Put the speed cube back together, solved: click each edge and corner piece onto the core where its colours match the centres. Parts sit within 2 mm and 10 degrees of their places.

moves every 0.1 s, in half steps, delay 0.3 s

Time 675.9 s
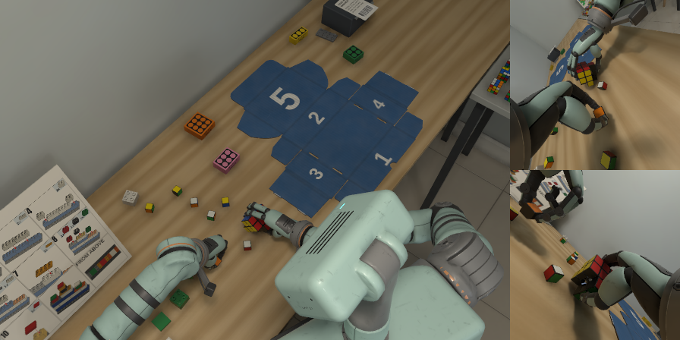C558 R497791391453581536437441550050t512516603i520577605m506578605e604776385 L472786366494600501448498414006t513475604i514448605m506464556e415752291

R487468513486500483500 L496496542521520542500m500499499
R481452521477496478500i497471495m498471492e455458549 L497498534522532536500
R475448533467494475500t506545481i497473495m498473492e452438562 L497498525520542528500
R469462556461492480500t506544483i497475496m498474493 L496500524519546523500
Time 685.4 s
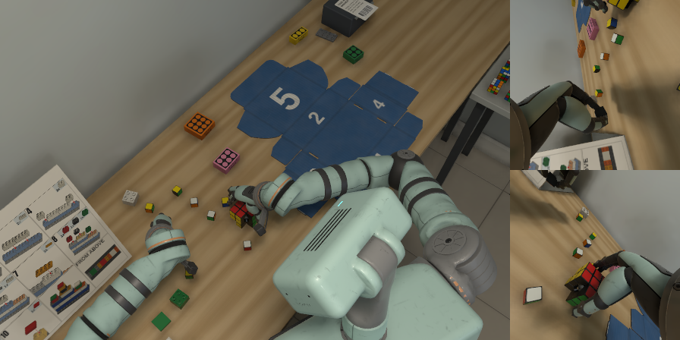C558 R488786398499600502422498563076t512496604i520584606m505584606e578753405 L434782377447585503491497400006t514474604i514448605m505462553e413745292

R501488502499446498500 L503496500
R501494502499444498500
R500498500500444500500
R502498499500446500500
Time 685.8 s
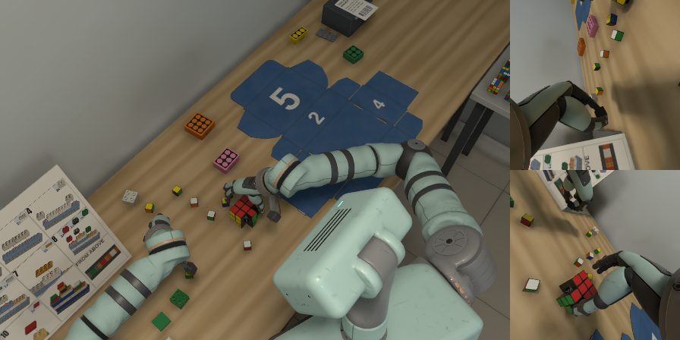C558 R488778398499600501406498535072t513497605i520581606m506581606e581747408 L434782377446584502491497400006t514474604i514448605m505462553e413745292

R502496499500446500500
R501496502500444500500
R500498500500444500500
R502498499500446500500
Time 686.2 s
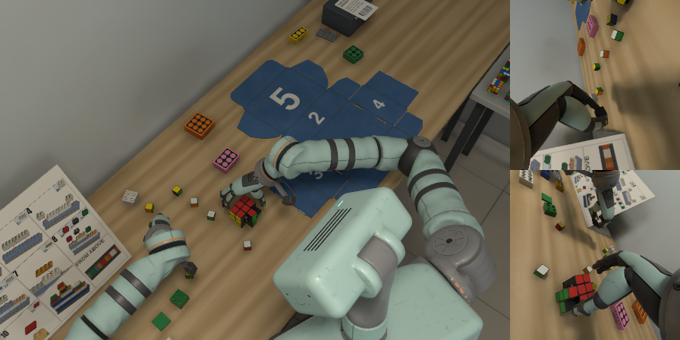C558 R488778398499600501400499493072t513497605i520581606m506581606e584745409 L434782377446584502491497400006t514474604i514448605m505462553e413745292

R502498499500446500500
R500500500502446499500
R502514499502448499500
R502530499500454500500
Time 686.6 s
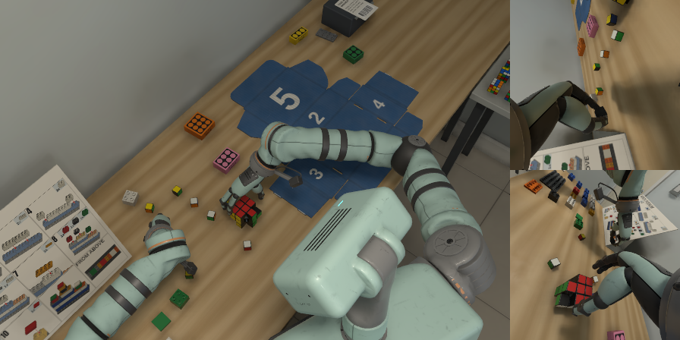C558 R488778399499600500412499453072t513497605i520581606m506581606e580744409 L434782377446584502491497400006t514474604i514448605m505462553e413745292

R502542499500468500500
R502548499502484499500t500502500i500499500m500498500
R502538499502494499500t500507500i500493500m500492500
R503524497t500511500i500489500m500489500
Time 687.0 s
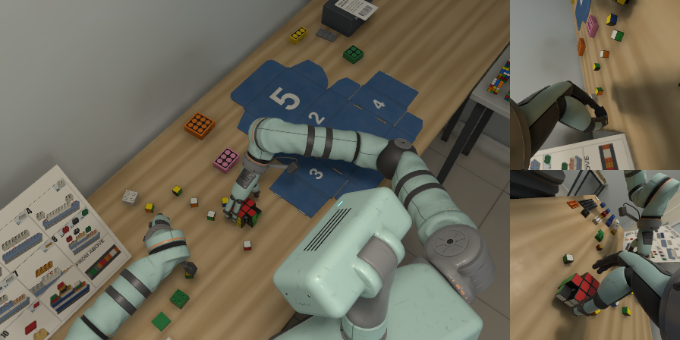C558 R488783399500600499435499424072t513497605i520581606m506581606e573745407 L434782377446584502491497400006t514474604i514448605m505462553e413745292

Rt500510500i500490500m500488500
R502500499t500510500i500490500m500489500
Rt500507500i499498500m500496499
Rt501528496i499489499m499488497
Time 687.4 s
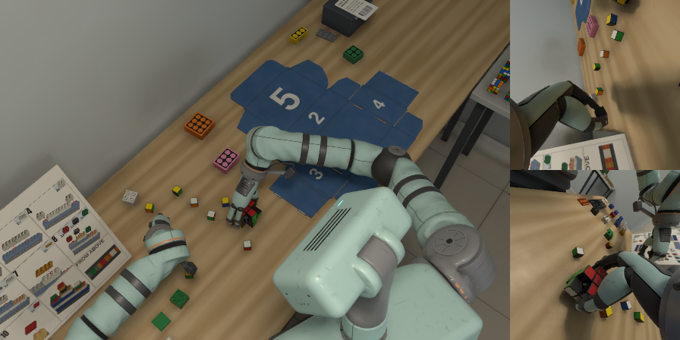C558 R488791399500600500439500421056t513505605i520573606m506573606e571750405 L434782377446584502491497400006t514474604i514448605m505462553e413745292

Rt504546486i498480496m499479493
Rt505551481i498475495m499476491
R503496500t505551479i498473493m499473490
hold
R503496500
hold
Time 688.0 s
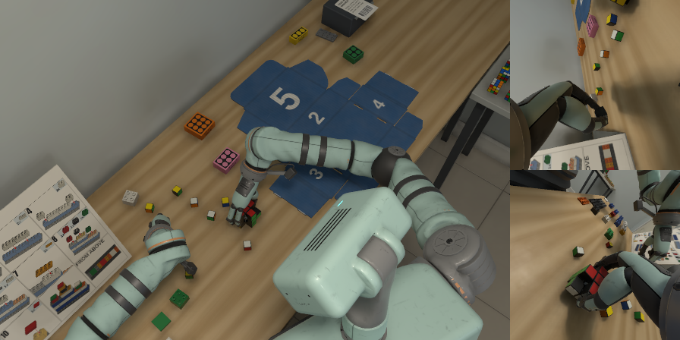C558 R488791399500600500439500421050t513508605i520571605m505570605e571750405 L434782377446584502491497400006t514474604i514448605m505462553e413745292

Rt504548481i498474494m500474491
Rt503544485i499476496m500476493
R503498497t502538489i499480497m500479494
Rt502536490i499481497m500480494
Rt502535491i499482497m500481495
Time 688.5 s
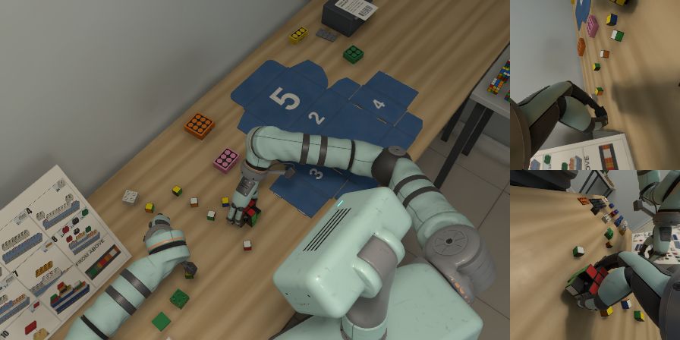C558 R488791399500600500439500421050t513508605i519570605m504570605e571750405 L434782377446584502491497400006t514474604i514448605m505462553e413745292

Rt502534492
R502492499t503540489i499479497m500479494
R502480499t504543486i498478496m499477493
R504468505500504500500t504545485i498477496m499476493 L510498502496498495500
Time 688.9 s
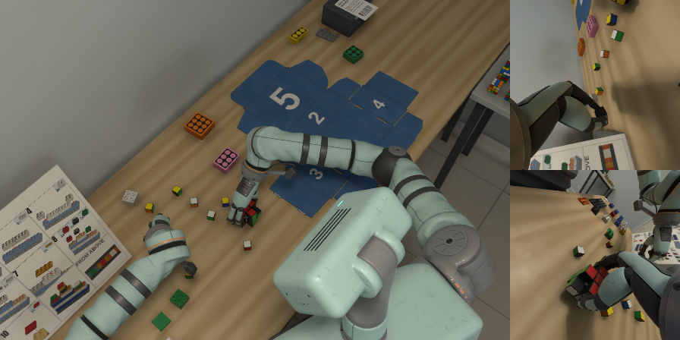C558 R488792399500600500439500421050t512507604i520570605m505570605e571750405 L434782377446584502491497400006t514474604i514448605m505462553e413745292

R506458513500514500500t504546484i498476495m499476492 L523500512488492489500
R511458527500528500500t505547483m499475492 L540500527479488481500
R518466545500542500500 L557500539470482473500
R521474555500550500500 L574502546469478471500
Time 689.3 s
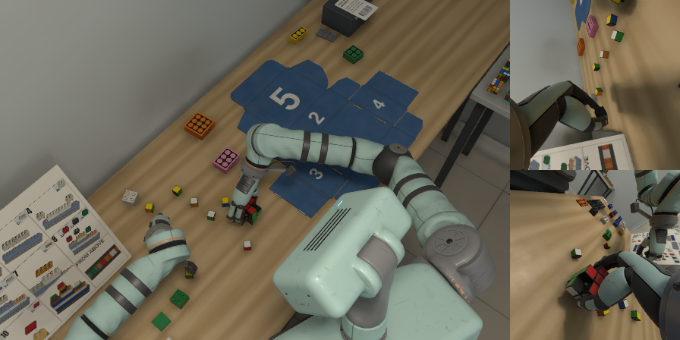C558 R488788400500600500438500422050t512507604i520570605m505570605e572748406 L434782377448585501492496400006t514474604i514448605m505462553e413745293

R521478558500554503500 L587504553473476473500
R521478555501554502500t505545485m499476493 L594508555483476483500
R521478555500554500500t505544486i497477496e532492505 L600508556495476494500
R520476556500554500500 L603508553505478506500
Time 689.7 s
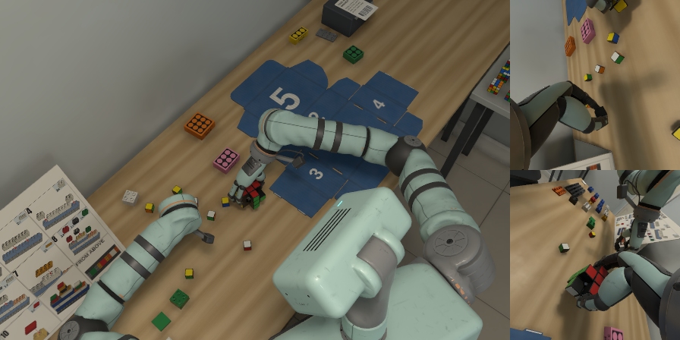C558 R491781409501600500418501443050t512508604i521570605m506570605e579744409 L446784385466591477502476403006t514474604i514448605m505462553e420745311

R519478555500554500500t504542487i498478496m499478493 L597510550515482521500
R519476554500556500500 L591512545522486534500
R519478554502556499500 L583514538526488541500
R519478554503554500500 L564518531523490538500
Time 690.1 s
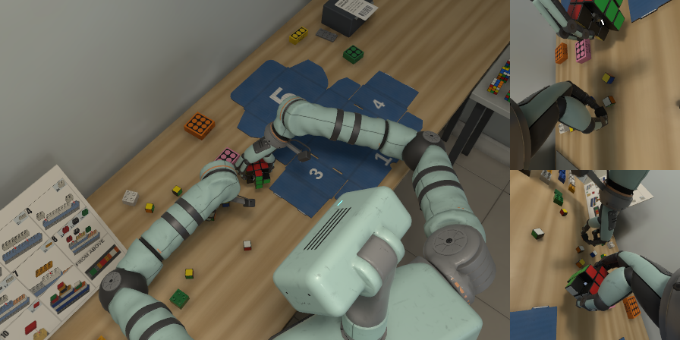C558 R495777422500600499402500482050t513507604i520570605m505570605e588741410 L468786397476591466519469407006t514474604i514448605m505462553e436744333

R519478554501554502500 L539526522518490532500
R517476553500554500500 L517530512512492521500t501495499i500505499
R517478553502554499500 L507528502506496511500t499500500i500501500
R516478554502554499500 L504520499t500501500i500499500
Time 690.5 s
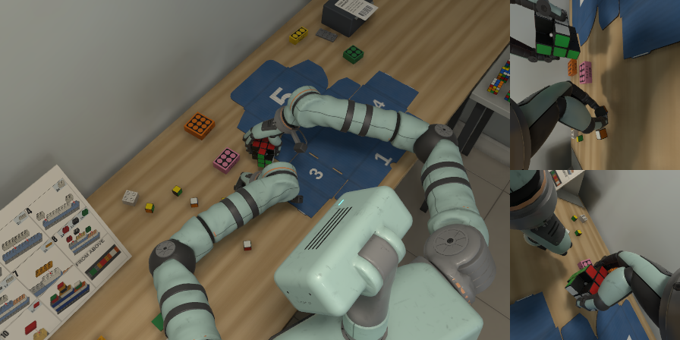C558 R500773435500600500403500525050t513507604i520570605m505570605e593736411 L485790407455586476534491406006t514474604i514448605m505462553e457744346

R517476556502554499500 L504510499t500502500i500499500
R519476554502556499500 L503500497t500502500i500498500
R519478554500556500500 L502492499t500502500i500497500
R515480547500548500500 L502476499t500505500i500494500m500500502
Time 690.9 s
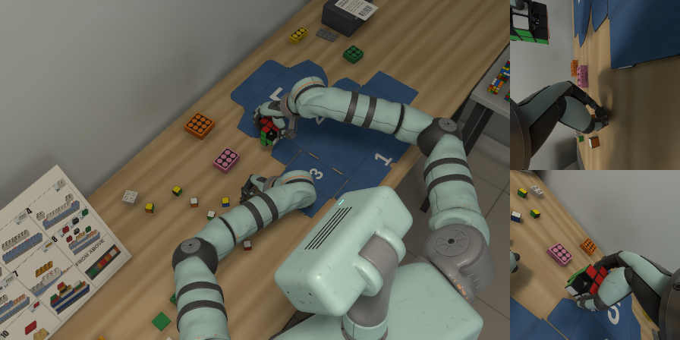C558 R504768448500600500422500562050t513507604i520570605m505570605e593731412 L488796409447582478538500408008t513476604i513447606m505462553e466747347

R512484534502536499500 L504458499500500497500m500502504
R508488519502524499500 L500454500504502486500m500502506
L489462499511502473500m500501506
L475474495515502462500t499501500m500499505
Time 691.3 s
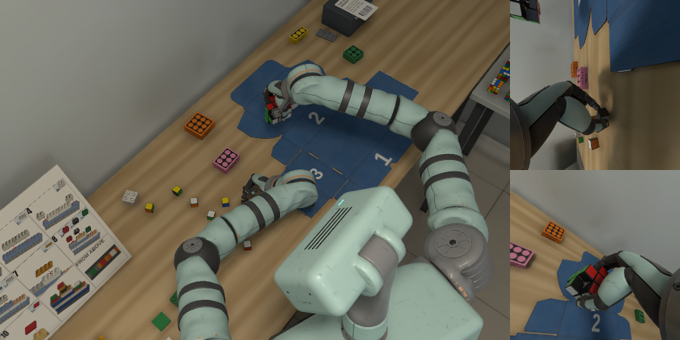C558 R508764460500600499453501588050t513507604i520570605m505570605e588727413 L489795410447582478538500407012t513478604i513443606m505462554e466746347

L467484494518504452500
R496500488507500502500 L463488496518506449500
R487508472518500506500 L463490496518506449500i499500500m500500501
R477520449529500510500 L461492496518504446500
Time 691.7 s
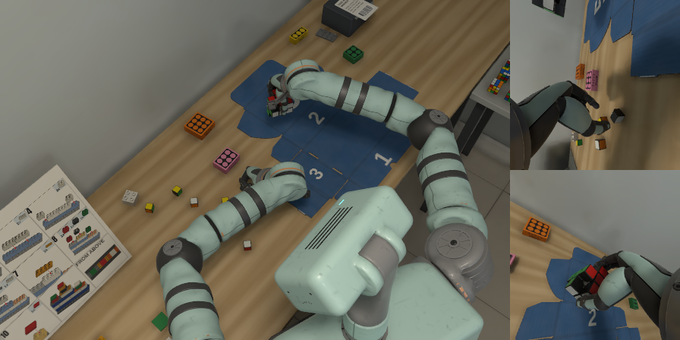C558 R509763463500600500462500593050t513507604i520570605m505570605e587726413 L487788410463592485536500407017t513481604i513440606m505464560e456745345

R465532428537500514500 L456492497518506446500
R454538411535500515500 L452494498517508448500
R447542404523500509500 L449496498517508448500
R446544405504500502500 L439498498514508447500
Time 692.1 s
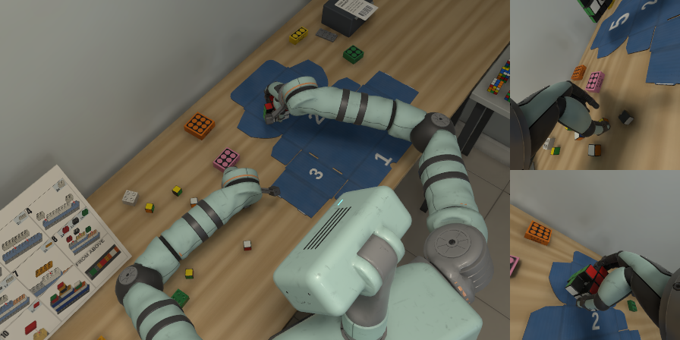C558 R506766458496599513463487592050t513507604i520570605m505570605e589730412 L480786410502600500532499405017t512482604i513440606m505464562e438749332

R445544411485500494500 L425500499512512449500
R449538418470498488500e430518487 L414498503512514461500
R456532430460498483500 L407500503508516481500
R468524448465500485500 L423502504503514495500
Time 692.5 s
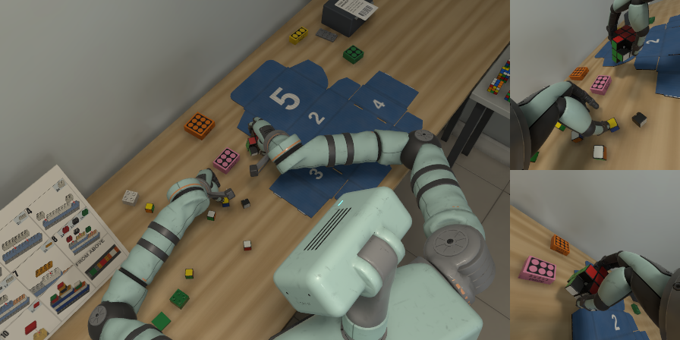C558 R494776439489595529465469588050t513507604i520570605m505570605e583742410 L470786411541591509526499403018t512482604i512440606m505464562e427754316

R481512467478500492500 L454502501501508502500
R492504481490500498500 L479498499500504503500
R498498488 L492496499
R502496496498500501500
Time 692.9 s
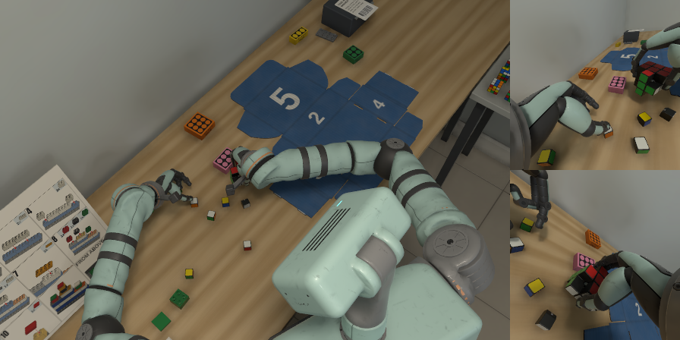C558 R485784423499600505462495593050t513507604i520570605m505570605e569745407 L451786411558581509515500401018t512482604i512440606m505464562e424754311

L502496499
R502498499
hold
hold
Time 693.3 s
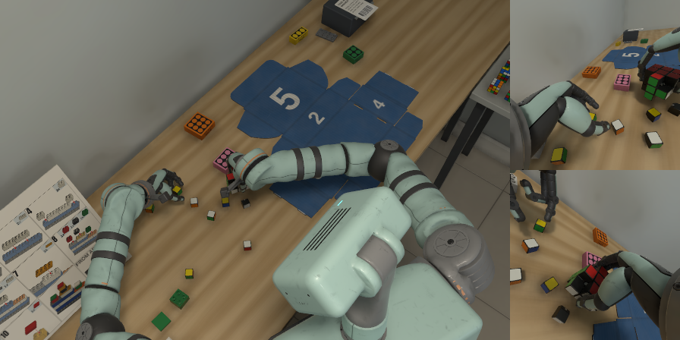C558 R483785420500600500462500593050t513507604i520570605m505570605e567745406 L447786411557582507513500401018t512482604i512440606m505464562e424753311

R503504495502494499500 L513506494
R505512491502490499500t502542487 L524516491
R509518482500492500500 L530526486
R512520477500494500500 L533532486t500497500i500505500
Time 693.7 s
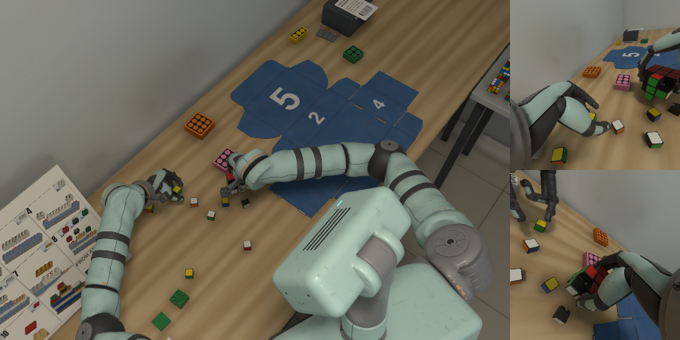C558 R483785420500600500462500593050t513507604i520570605m505570605e567745406 L447787411557582507513500401018t512482604i512440606m505464562e424753311

R512516477 L524530491t500495500i500507500
R511508478 L512522496i500507500
R507500484503500500500 L503512497t500496500i500507499
R506496488507500502500 L502504499t500496500i501507500
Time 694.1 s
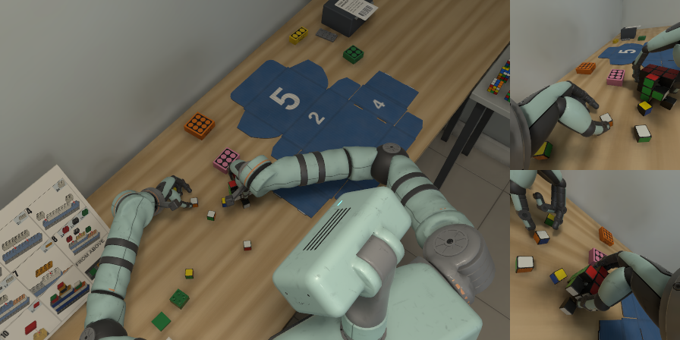C558 R485790417501600500457500590050t512507604i520570605m505570605e569748406 L453793409557582507513500401017t512481604i512440606m505464562e425757309

R507494487518500509500 Lt500496500i501507500
R509492482531500513500 Lt500498499i500503499
R511490478542500517500e509522492 L503492497500500503500t501493498i501507497m500500498
R511492476548500521500e508526488 L506486498499500506500t501489496i502510495m500500497
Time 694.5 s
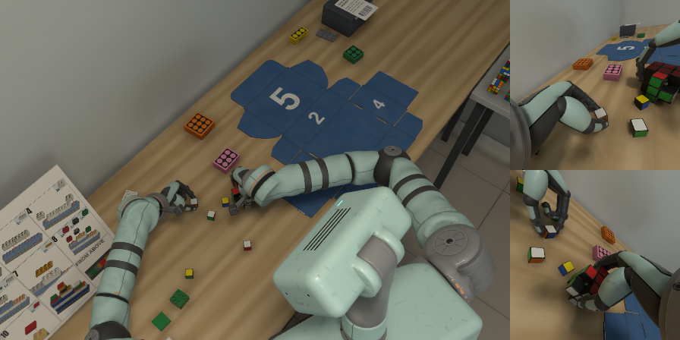C558 R486791413500600503456497590050t512507604i520570605m505570605e571750405 L454796409557582507513500401008t513477605i513448606m505464562e426759309

R511496476546500522500e507532484 L511468494502504512500t501489497
R511500476542500520500e505532483 L515454490502508522500t501488497i502511497m500500497
R510508481529500513500 L513460484499514534500m500500497
R509518485515500506500t505542487i498478496 L506472482499518542500
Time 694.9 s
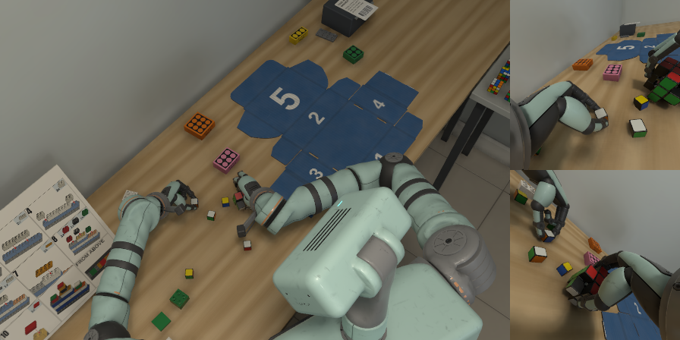C558 R488789410487594532459466584050t512507604i520570605m505570605e573755403 L455795409556583507513500401007t513476604i513450605m505463561e425758309

R505524491t506543486i498477496m499476493 L502482480499520547500
R505526493t506545483i498474495m499473492 L501488479499522550500t501489497m500500497
R505526496499500498500t506546481i498470494m499469491 L501490479502522550500
R502528499 L501490479505522550500
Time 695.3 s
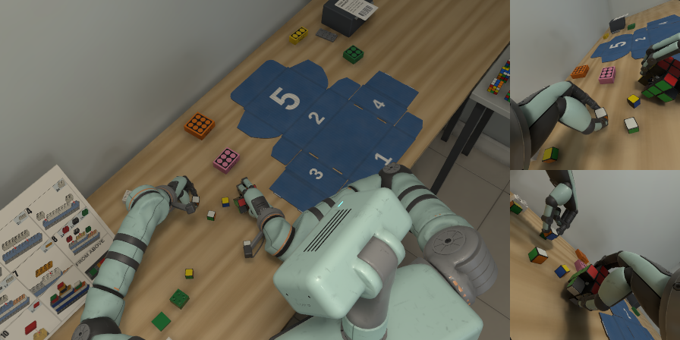C558 R489789407477582553464443574050t511510604i520572605m505572605e574760400 L456788406535594503503503400006t513475604i514449606m505463557e422751310

L499490477506522552500i501511496m500500498
Rm499466490 L499492477508520551500
R501518502 L498492478512520550500
R501510504 L498492478512522547500t501490497m500499499
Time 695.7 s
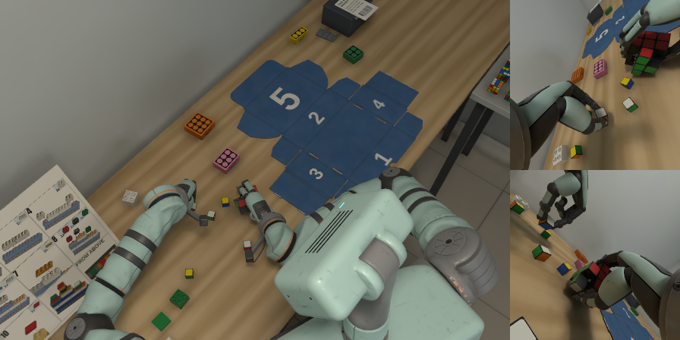C558 R489790406476581554465441573050t511515604i521577605m506577605e574762399 L455786401497600503485503401006t513476604i514449606m505463555e420746311

R498500507493500495500 L500494482510518538500
R496486511491500495500e496480511 L501496486509512526500
R494466515481498490500e495466519 L501496492504506515500
R494444518471496487500i497472495m498471491e497454525
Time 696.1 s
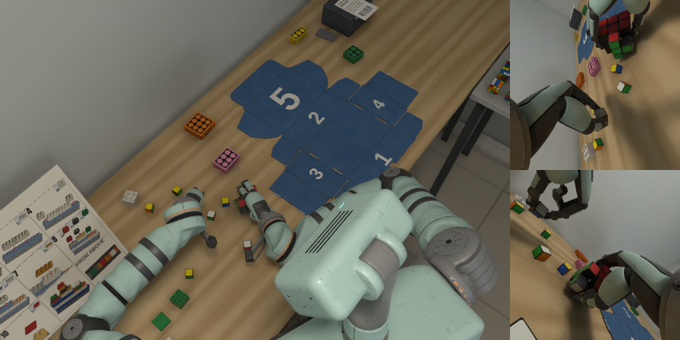C558 R489790406477581554465442573050t511514604i521576605m506576605e575762400 L453785396461591515469502405007t513476604i513450606m505463553e418745309

R498422520470486486500t506544483i497476496m498474493e509432534
R501404520475472485500t506540486i497478497m499476494e526410541
R504398520480460488500t505538488i498479497m499477494e542402538
R505404522485452491500t504536489i498480498m499478495e552408530
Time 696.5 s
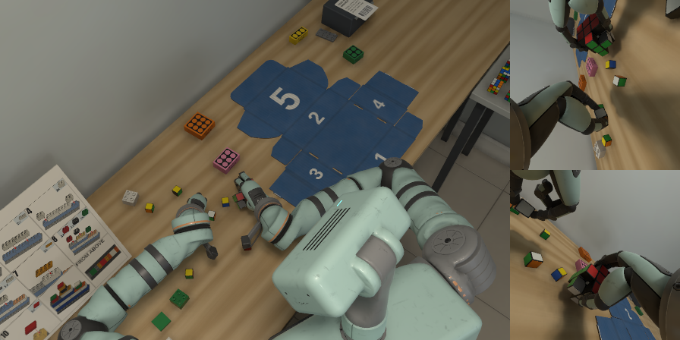C558 R488784409482590541460456580050t511510604i521572605m506573605e574756403 L453784395451585521463501407007t513476604i513450606m505462553e418746308

R506422523488448492500t503536490m499479495e552426520
R506442523488446489500t503535490i499481498e544448510
R505468525490446488500t504539488i499480498
R505490525493448488500t504542486i499479497m500478494
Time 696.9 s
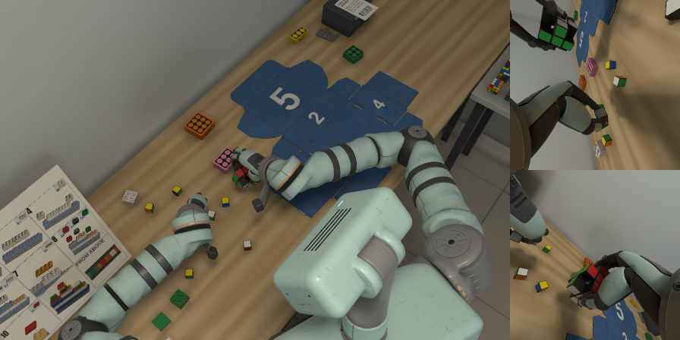C558 R488764413483596521434473570050t512510604i520572605m505572605e582735411 L453784394451585521463501407007t513476604i513450606m505462553e418746308

R505516522493448488500t504545483i498477496m499476493
R505538522494448487500t505546482i498476496m499475493
R503564523497448487500
R504582520499450486500t505545483
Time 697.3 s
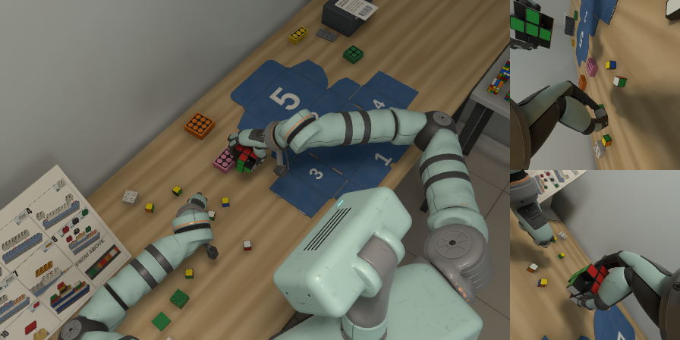C558 R489757418487599507409485539050t512510604i520572605m506572605e590727413 L453784394451585520463501407007t513476604i513450606m505462553e418746308

R504576515498458488500t505544484
R502556509501470492500
R503528503502484496500t505542485i498478497m499476494
hold
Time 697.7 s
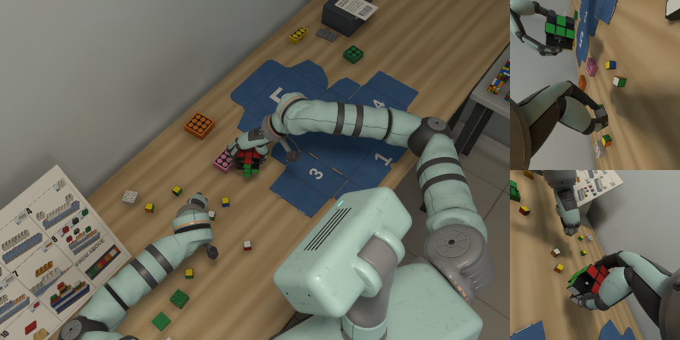C558 R490771423496600500400496502050t511510604i521572605m506572605e587733412 L453784395451585520463501407007t513476604i513450606m505462553e418746308

Rt505541486i498479497m499477494
hold
hold
Rt505542485
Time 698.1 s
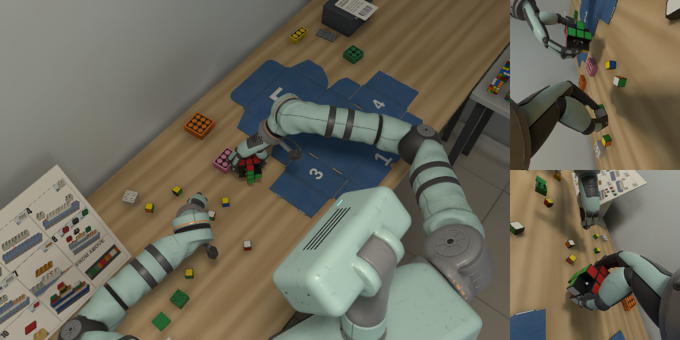C558 R491779424500600499401500487050t510510604i521572605m506572605e584737411 L453784394451585520463501407007t513476604i513450606m505462553e418746308

hold
L499498498
hold
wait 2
R510514512501502502500 L529498497
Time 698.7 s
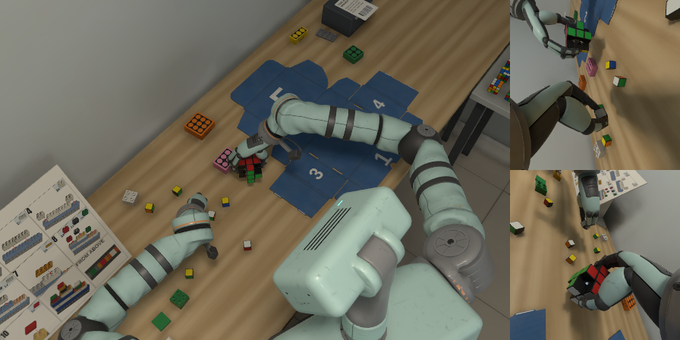C558 R491779425500600500401500488050t510510604i521572605m506572605e584737411 L453784395451585520463501407007t513476604i513450606m505462553e418746308

R520532528t504533492i498484499m499482497 L560498498
R524544532501504502500t501511499i499495500m500494499 L590502499
R521548526501504502500t500499500i500501500m500501500 L612506499e556532563
R514536514t500499500i500501500m500501500 L622512498e570536567
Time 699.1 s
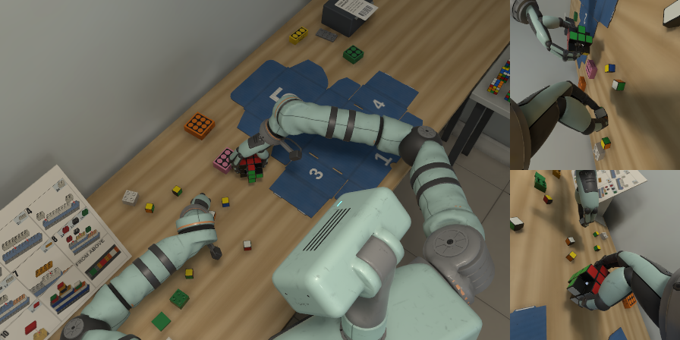C558 R492781427500600500401500488050t510510604i521572605m506572605e585738411 L457785394451585520463501407007t513476604i513450606m505462553e419747309

R505522503t500499500i500502500m500502500 L618518496501500502500e578540561
Rt500499500i500502500m500502500 L596526494501502504500e571536543
R500500497503500500500t501495499i500505500m500505500 L572532493501504507500t501492498i501508497e554530525
R499498496514500501500t502489499i500509500m500509500 L541534493t500497499i500503499e533520512
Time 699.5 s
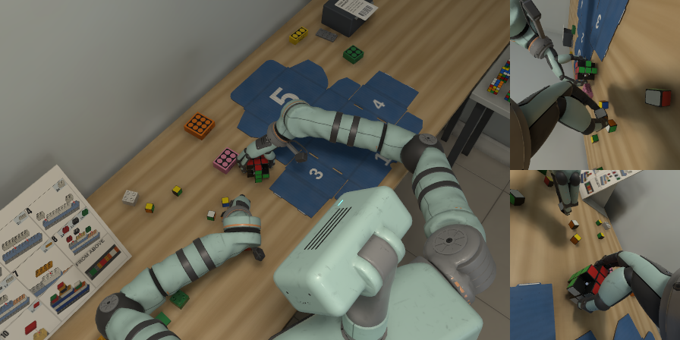C558 R495791432499600500400499490055t510507604i521574605m506574606e587743409 L481787395451584520463501407007t513476604i513450606m505462553e431754321

R499498493527500501500t502493500i500506500m499506500 L516530495501502504500t500501500i500499500
R500498490539498504500t501497501i500501500m499502500 L508518494t500501500i500499500
R501498489551498505500i499497500m499498500 L505508493t500502500i500498500
R500500487555498504500t501502501i499497500m500496500 L503500495t500502500i500498500
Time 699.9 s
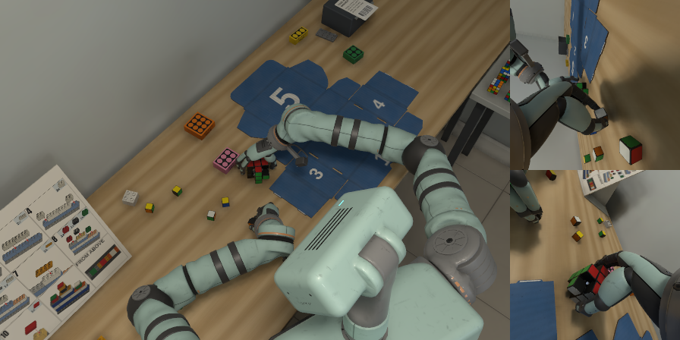C558 R495792432498600508400499490069t511500604i521581605m506581606e587744409 L495795394447582521462500408008t513477604i513449606m505462553e443761328

R500500490555498504500t501502500 L503492497t500506500i500493500m500500501
R500500490552498504500i500499500 L505472496500500497500i500492500m500500503
R501500492547500503500i500498500m500498500 L502454496501500494500t500503500m500501504
R499498493534500503500t500505500i500493500m500493500 L487454500503498482500m500500505
